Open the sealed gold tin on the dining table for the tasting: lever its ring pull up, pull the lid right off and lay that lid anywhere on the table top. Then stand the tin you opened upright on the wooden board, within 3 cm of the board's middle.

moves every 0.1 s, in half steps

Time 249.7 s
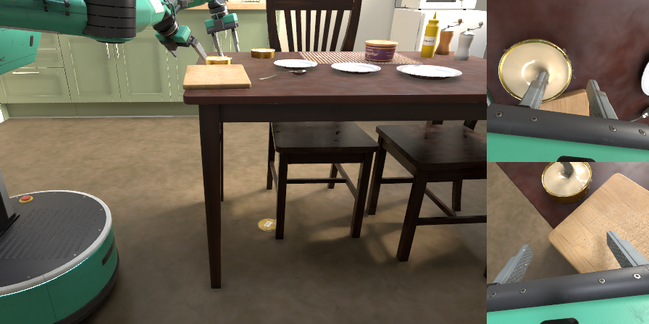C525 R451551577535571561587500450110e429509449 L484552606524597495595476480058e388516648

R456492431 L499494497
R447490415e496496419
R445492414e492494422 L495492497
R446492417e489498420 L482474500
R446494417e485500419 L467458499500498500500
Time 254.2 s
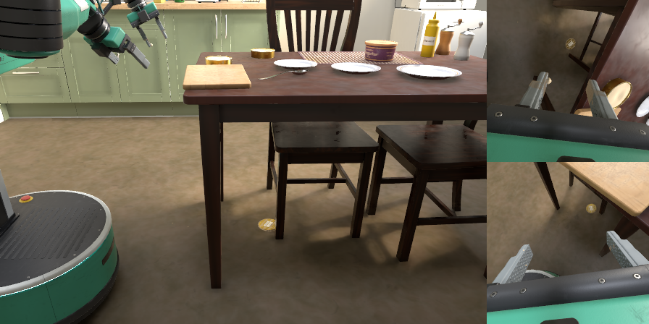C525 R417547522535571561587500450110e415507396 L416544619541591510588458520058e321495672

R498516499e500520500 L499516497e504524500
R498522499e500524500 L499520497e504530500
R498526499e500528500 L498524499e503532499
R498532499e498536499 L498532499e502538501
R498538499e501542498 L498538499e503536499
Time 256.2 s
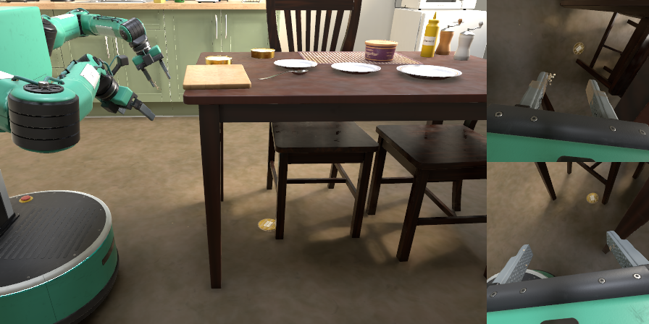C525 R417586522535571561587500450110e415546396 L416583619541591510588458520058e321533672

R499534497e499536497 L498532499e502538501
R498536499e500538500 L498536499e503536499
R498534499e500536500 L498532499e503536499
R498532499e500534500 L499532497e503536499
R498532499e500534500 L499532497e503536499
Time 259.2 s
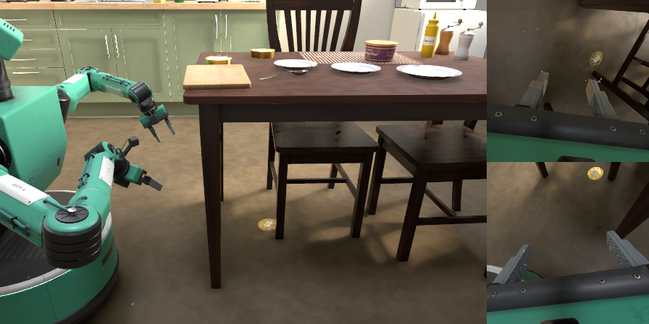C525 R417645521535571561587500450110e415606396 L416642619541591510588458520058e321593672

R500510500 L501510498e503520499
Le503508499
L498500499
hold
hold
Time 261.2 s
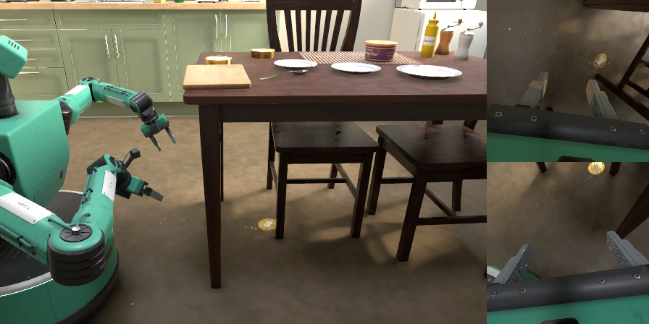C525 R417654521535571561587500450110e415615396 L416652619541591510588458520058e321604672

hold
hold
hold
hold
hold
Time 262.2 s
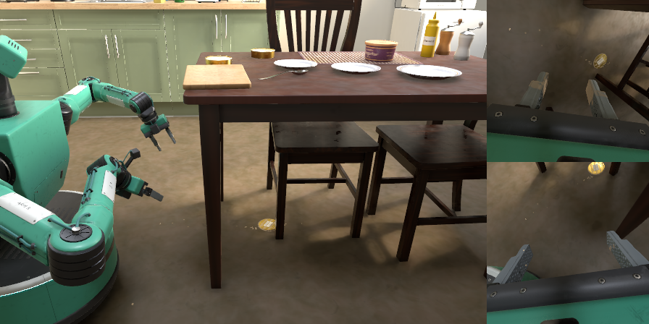C525 R417654521535571561587500450110e415615396 L416652619541591510588458520058e321604672

hold
hold
hold
hold
hold
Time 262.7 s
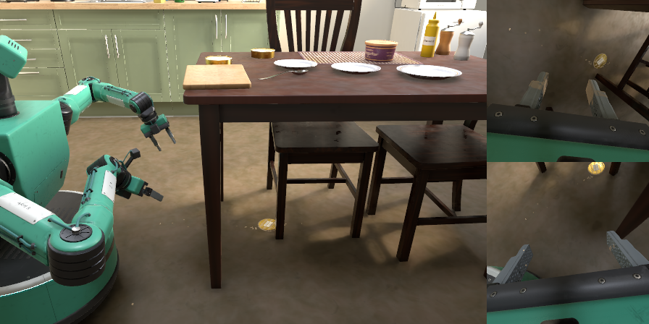C525 R417654521535571561587500450110e415615396 L416652619541591510588458520058e321604672

hold
hold
hold
hold
hold
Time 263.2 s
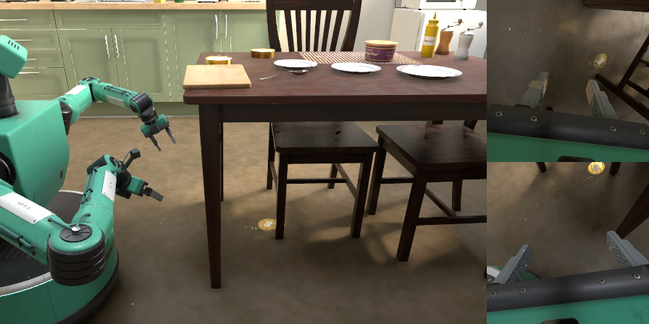C525 R417654521535571561587500450110e415615396 L416652619541591510588458520058e321604672

hold
hold
hold
hold
hold
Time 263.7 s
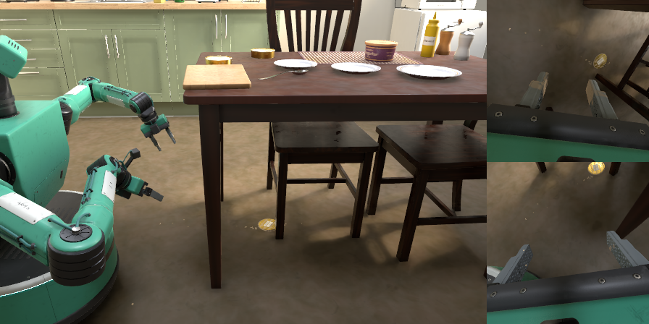C525 R417654521535571561587500450110e415615396 L416652619541591510588458520058e321604672

hold
hold
hold
hold
hold
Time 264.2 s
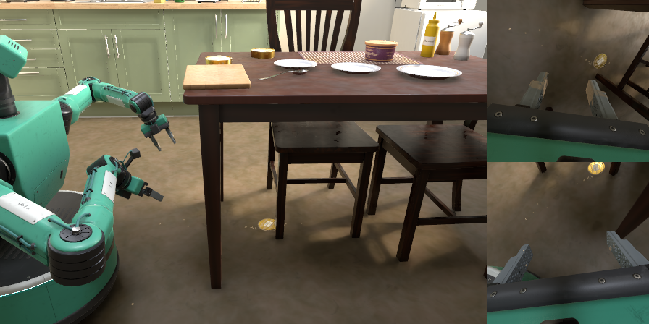C525 R417654521535571561587500450110e415615396 L416652619541591510588458520058e321604672

hold
hold
hold
hold
hold
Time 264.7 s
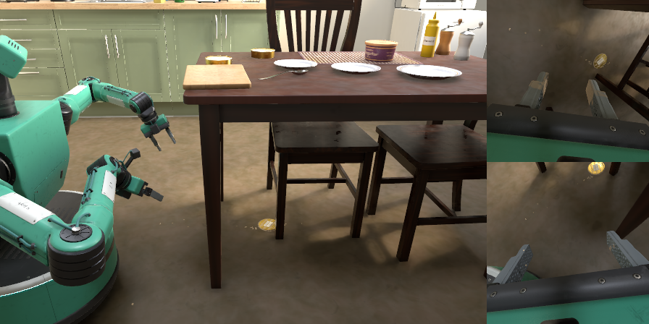C525 R417654521535571561587500450110e415615396 L416652619541591510588458520058e321604672

hold
hold
hold
hold
hold
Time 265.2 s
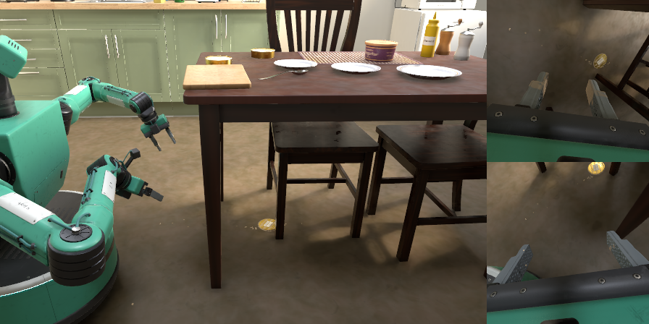C525 R417654521535571561587500450110e415615396 L416652619541591510588458520058e321604672

hold
hold
hold
hold
hold
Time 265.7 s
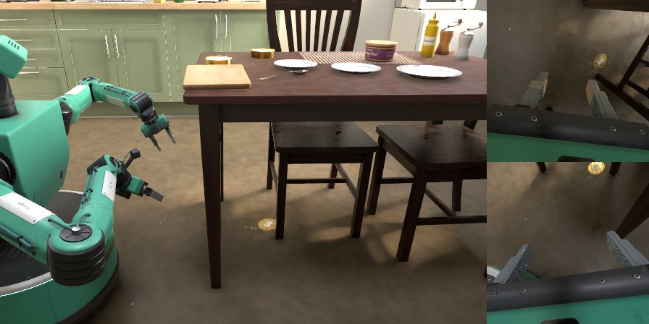C525 R417654521535571561587500450110e415615396 L416652619541591510588458520058e321604672

hold
hold
hold
hold
hold
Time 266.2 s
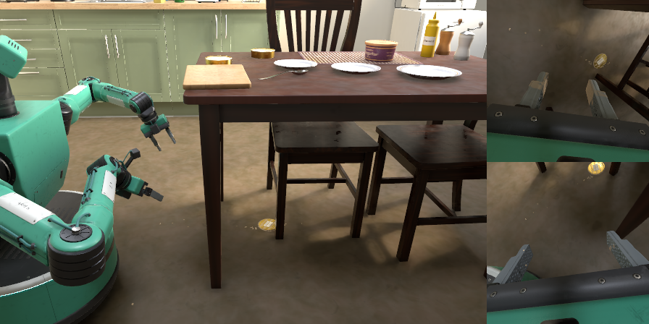C525 R417654521535571561587500450110e415615396 L416652619541591510588458520058e321604672

hold
hold
hold
hold
hold
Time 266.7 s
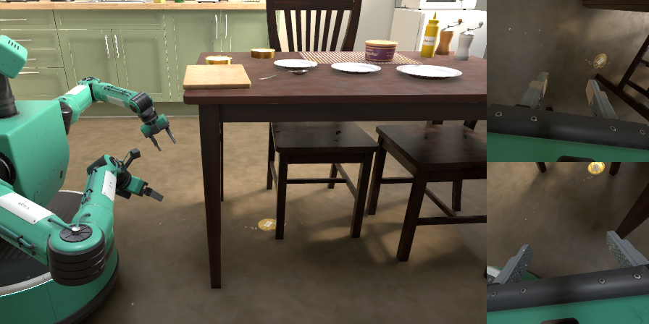C525 R417654521535571561587500450110e415615396 L416652619541591510588458520058e321604672

hold
hold
hold
hold
hold
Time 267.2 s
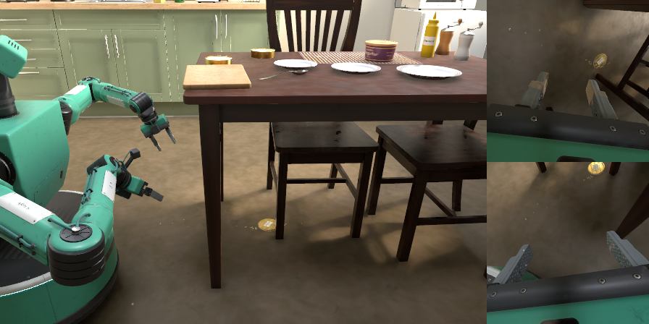C525 R417654521535571561587500450110e415615396 L416652619541591510588458520058e321604672

hold
hold
hold
hold
hold
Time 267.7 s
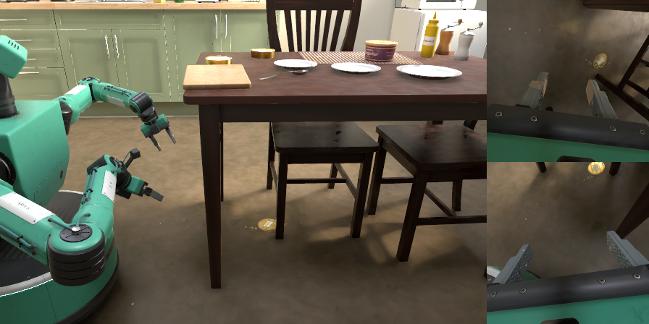C525 R417654521535571561587500450110e415615396 L416652619541591510588458520058e321604672

hold
hold
hold
hold
hold
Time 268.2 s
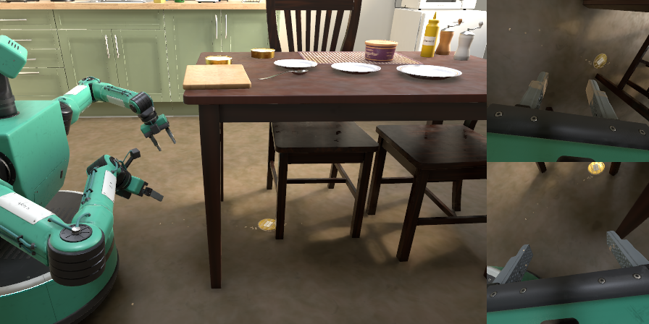C525 R417654521535571561587500450110e415615396 L416652619541591510588458520058e321604672

hold
hold
hold
hold
hold
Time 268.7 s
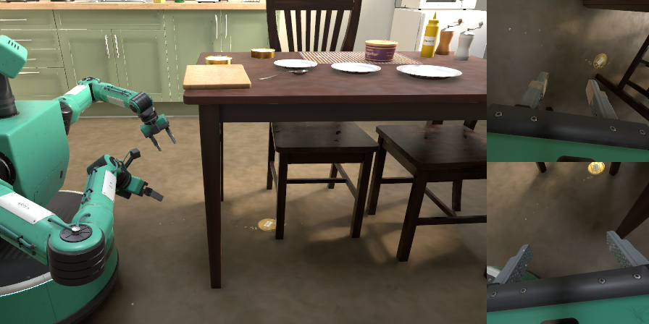C525 R417654521535571561587500450110e415616396 L416652619541591510588458520058e321604672

hold
hold
hold
hold
hold
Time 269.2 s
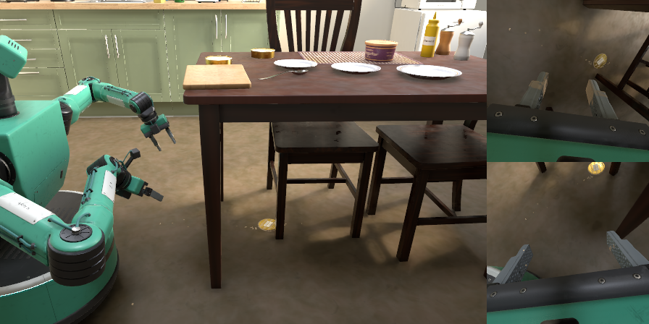C525 R417654521535571561587500450110e415616396 L416652619541591510588458520058e321604672

hold
hold
hold
hold
hold
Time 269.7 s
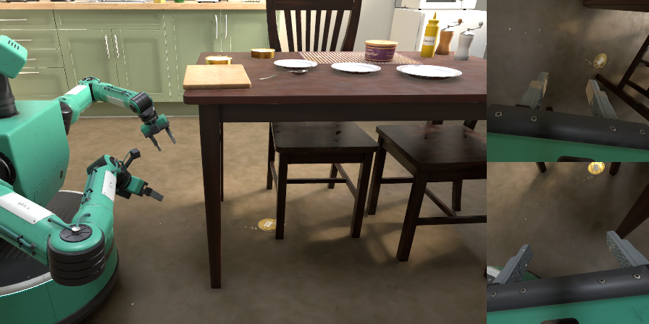C525 R417654521535571561587500450110e415616396 L416652619541591510588458520058e321604672

hold
hold
hold
hold
hold
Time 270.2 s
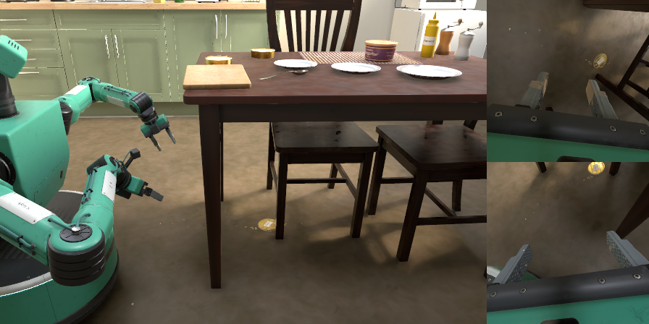C525 R417654521535571561587500450110e415616396 L416652619541591510588458520058e321604672

hold
hold
hold
hold
hold
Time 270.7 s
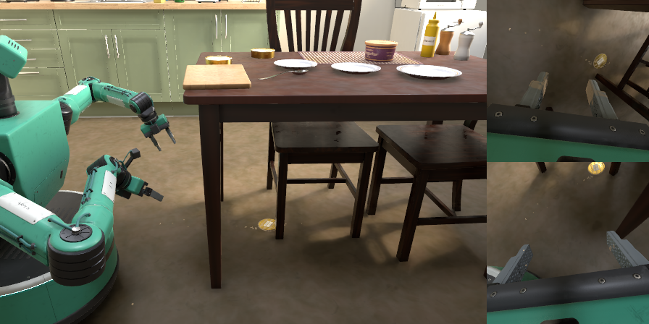C525 R417654521535571561587500450110e415616396 L416652619541591510588458520058e321604672

hold
hold
hold
hold
hold
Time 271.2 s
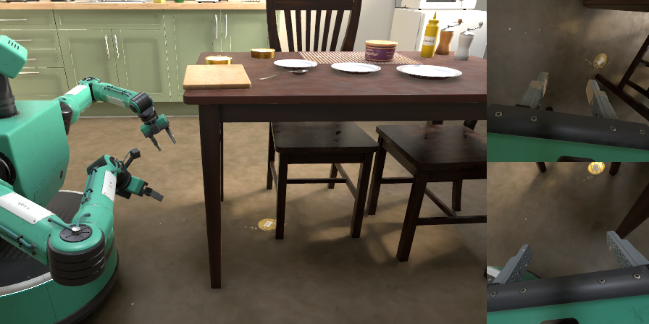C525 R417654521535571561587500450110e415616396 L416652619541591510588458520058e321604672

hold
hold
hold
hold
hold
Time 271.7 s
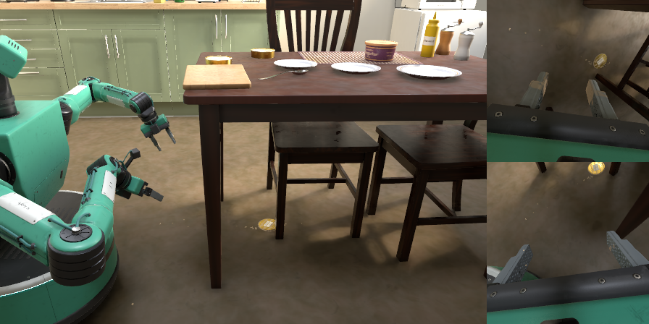C525 R417654521535571561587500450110e415615396 L416652619541591510588458520058e321604672

hold
hold
hold
hold
hold
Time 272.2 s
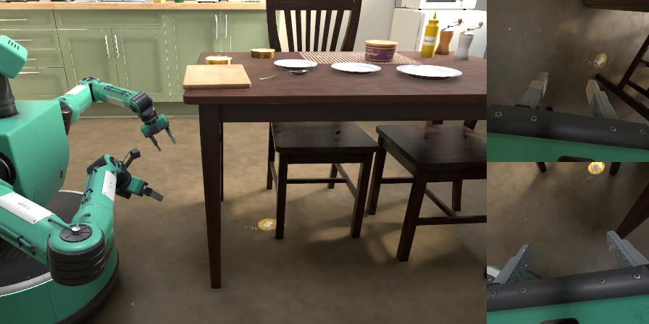C525 R417654521535571561587500450110e415616396 L416652619541591510588458520058e321604672

hold
hold
hold
hold
hold
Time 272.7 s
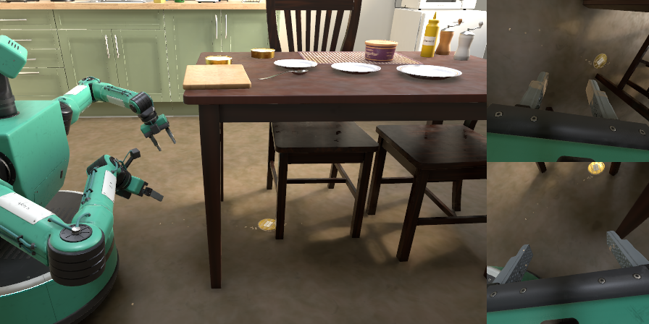C525 R417654521535571561587500450110e415616396 L416652619541591510588458520058e321604672

hold
hold
hold
hold
hold
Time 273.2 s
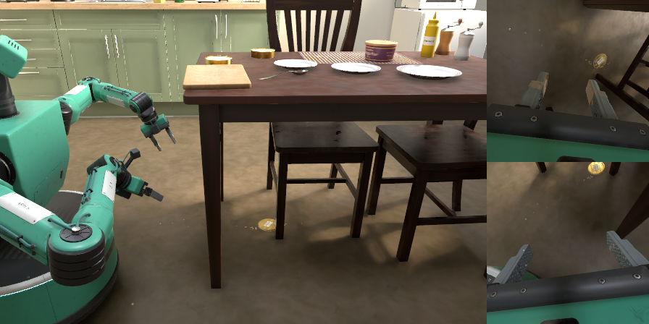C525 R417654521535571561587500450110e415616396 L416652619541591510588458520058e321604672

hold
hold
hold
hold
hold
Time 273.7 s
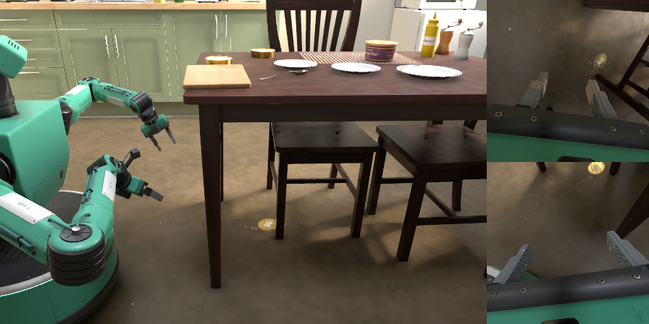C525 R417654521535571561587500450110e415616396 L416652619541591510588458520058e321604672

hold
hold
hold
hold
hold
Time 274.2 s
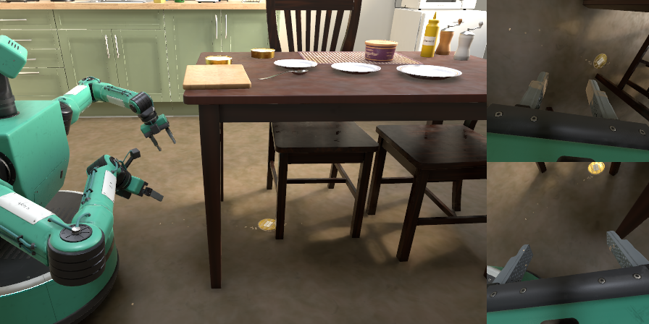C525 R417654521535571561587500450110e415616396 L416652619541591510588458520058e321604672

hold
hold
hold
hold
hold
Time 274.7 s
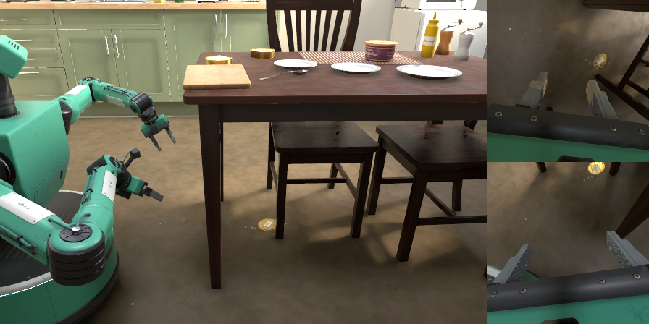C525 R417654521535571561587500450110e415616396 L416652619541591510588458520058e321604672

hold
hold
hold
hold
hold
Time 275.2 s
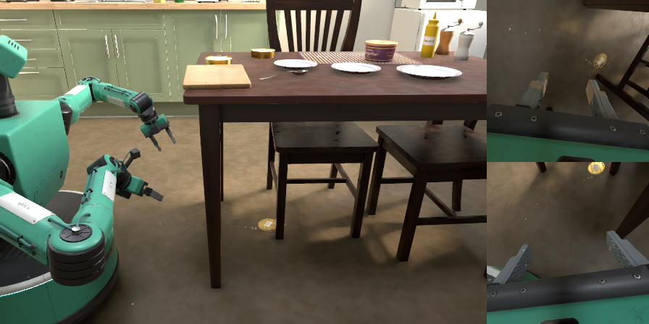C525 R417654521535571561587500450110e415616396 L416652619541591510588458520058e321604672

hold
hold
hold
hold
hold
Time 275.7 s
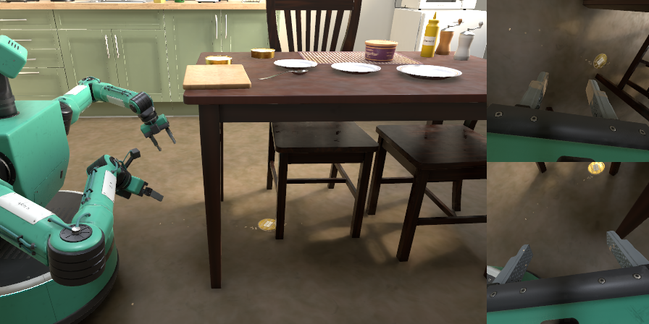C525 R417654521535571561587500450110e415616396 L416652619541591510588458520058e321604672

hold
hold
hold
hold
hold
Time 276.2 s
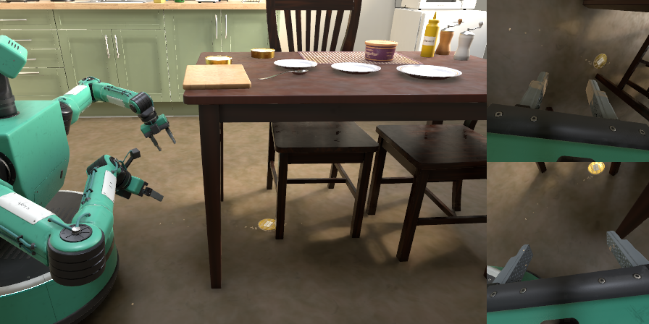C525 R417654521535571561587500450110e415616396 L416652619541591510588458520058e321604672

hold
hold
hold
hold
hold
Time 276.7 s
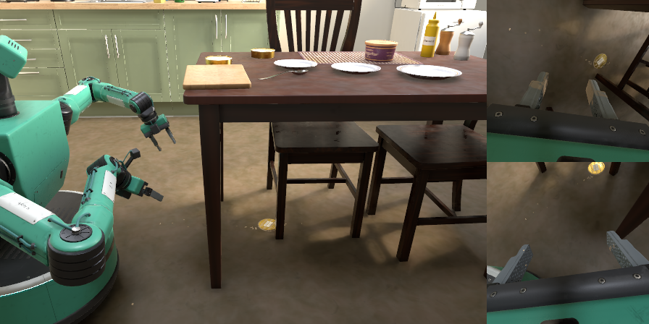C525 R417654521535571561587500450110e415616396 L416652619541591510588458520058e321604672

hold
hold
hold
hold
hold
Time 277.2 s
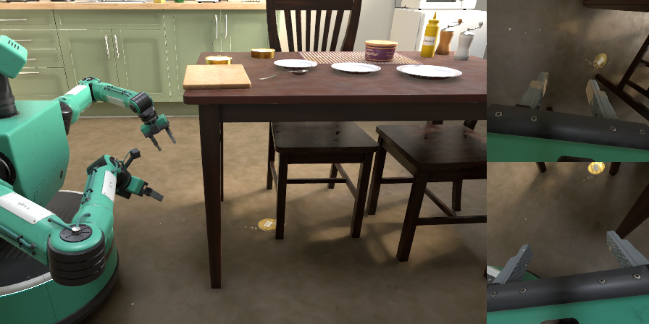C525 R417654521535571561587500450110e415616396 L416652619541591510588458520058e321604672

hold
hold
hold
hold
hold
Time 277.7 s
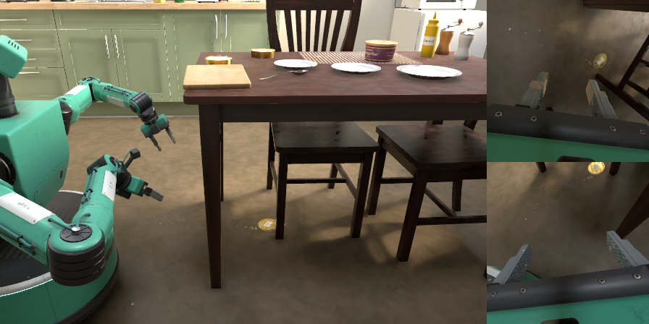C525 R417654521535571561587500450110e415616396 L416652619541591510588458520058e321604672

hold
hold
hold
hold
hold
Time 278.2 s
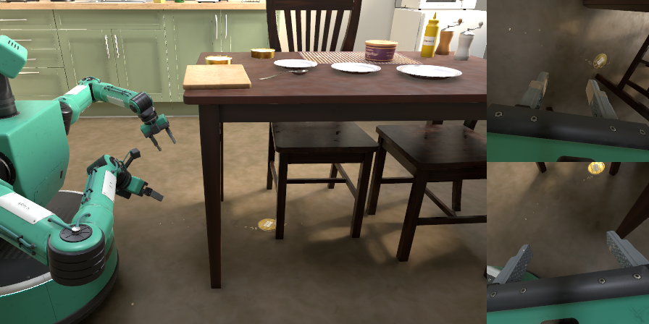C525 R417654521535571561587500450110e415616396 L416652619541591510588458520058e321604672

hold
hold
hold
hold
hold
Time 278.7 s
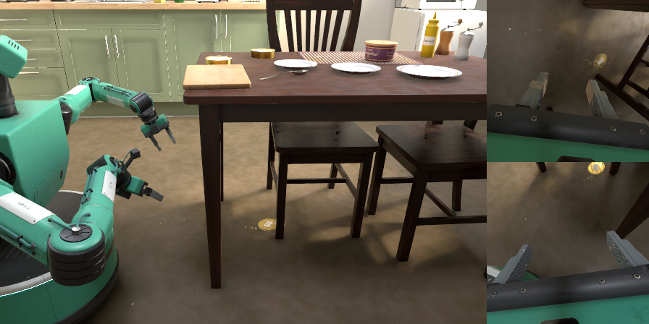C525 R417654521535571561587500450110e415616396 L416652619541591510588458520058e321604672

hold
hold
hold
hold
hold
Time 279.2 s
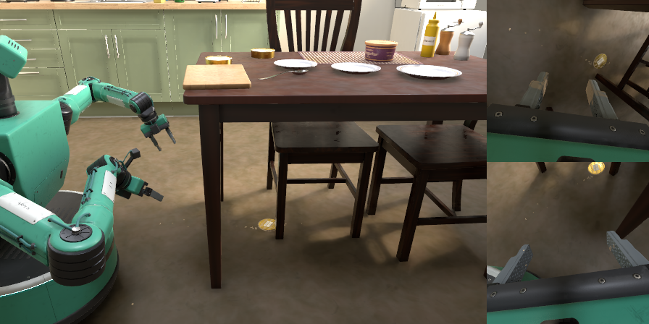C525 R417654521535571561587500450110e415616396 L416652619541591510588458520058e321604672

hold
hold
hold
hold
hold
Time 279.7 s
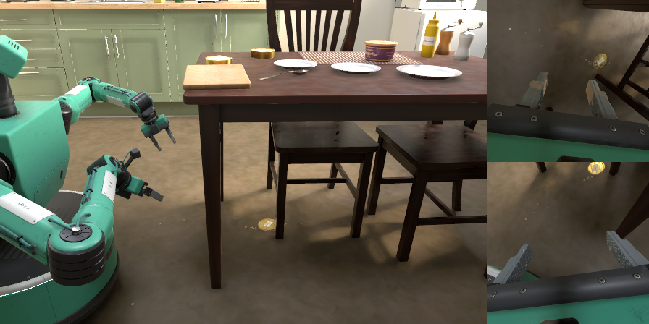C525 R417654521535571561587500450110e415616396 L416652619541591510588458520058e321604672

hold
hold
hold
hold
hold
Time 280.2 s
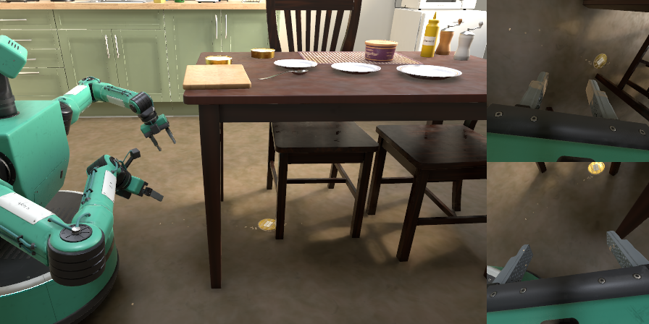C525 R417654521535571561587500450110e415616396 L416652619541591510588458520058e321604672

hold
hold
hold
hold
hold
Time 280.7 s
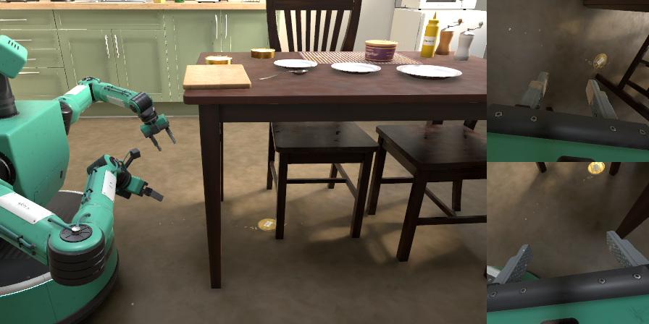C525 R417654521535571561587500450110e415616396 L416652619541591510588458520058e321604672

hold
hold
L541532494502500492522
L583566491505500482500
L596580488504500479500
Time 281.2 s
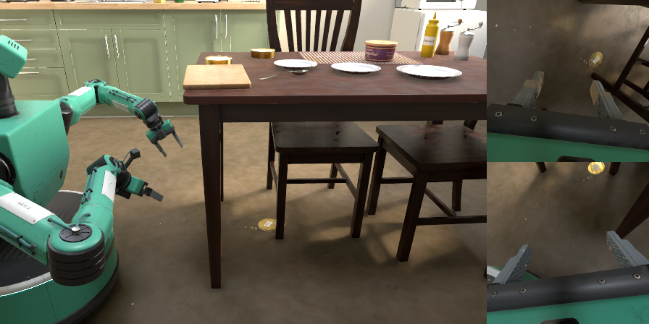C525 R417654521535571561587500450110e415615396 L426660618546588511586452520079e329607672

L596578488504500479500e574558490
L596578488505500480500
L595578490505500480500
L596576488505500478500
L594578487505500478500
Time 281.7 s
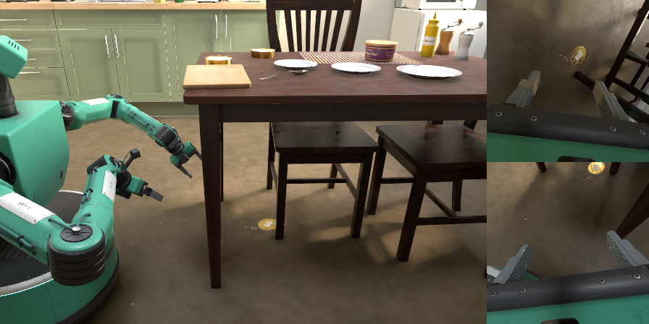C525 R417654521535571561587500450110e415615396 L452682615562577514575437518080e348625667

L596578488505500478500e565564465
L595574490506502479500e560566461
L598574489506502479500e549594448
L596576488504500479500e533620434
L594576487504500479500e523630420
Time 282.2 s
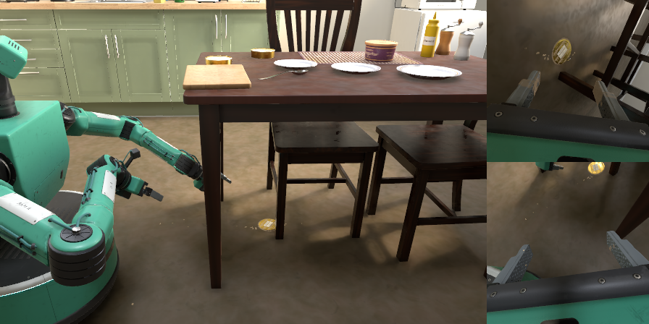C525 R417654521535571561587500450110e415615396 L479703612575564517562423514080e363648654

L593576489505500480500e518630406
L584570493505500482500e517616399
L573560501503500486500e518588406
L563550507e529552425
L555542512
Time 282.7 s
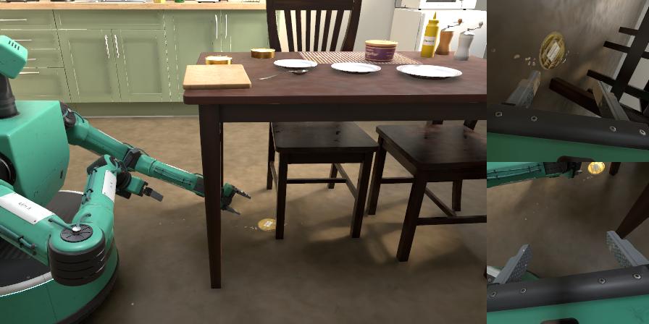C525 R417654521535571561587500450110e415615396 L502723611583553518552415512080e369674631

L552536513
L548534511
L529518505
L508504502
hold
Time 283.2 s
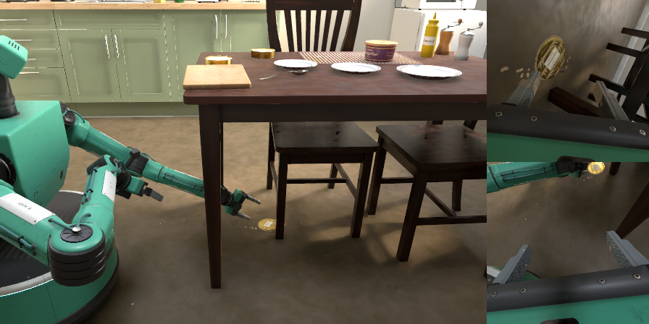C525 R417654521535571561587500450110e415615396 L511730613583553518551415512080e378675622

hold
hold
L502496501
L504496502
hold
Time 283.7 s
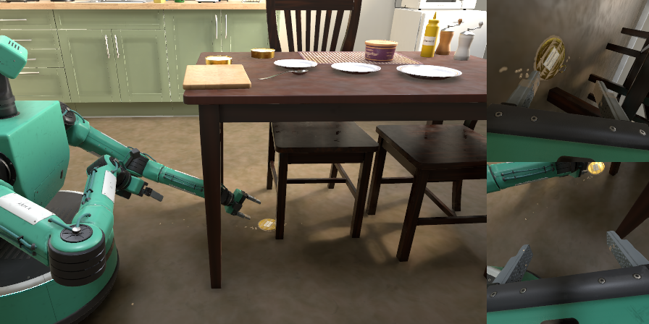C525 R417654521535571561587500450110e415615396 L512730613583553518551415512080e378675622

L500498500
hold
hold
hold
hold
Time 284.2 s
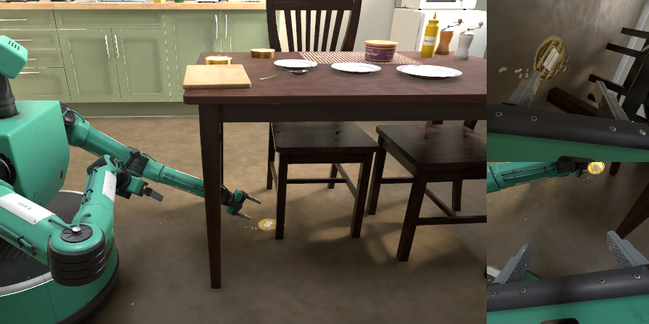C525 R417654521535571561587500450110e415615396 L512730613583553518551415512080e378675622

hold
L500498500
hold
hold
hold
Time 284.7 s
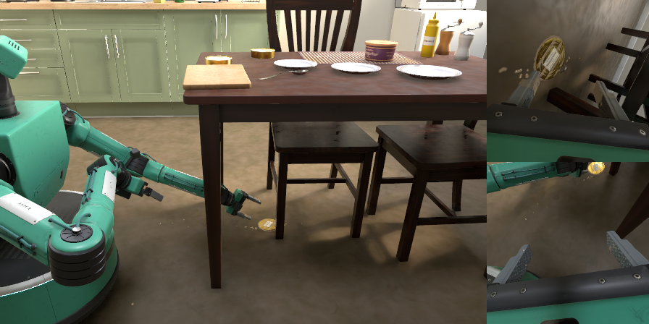C525 R417654521535571561587500450110e415615396 L512730613583553518551415512080e378675622

hold
hold
hold
hold
hold
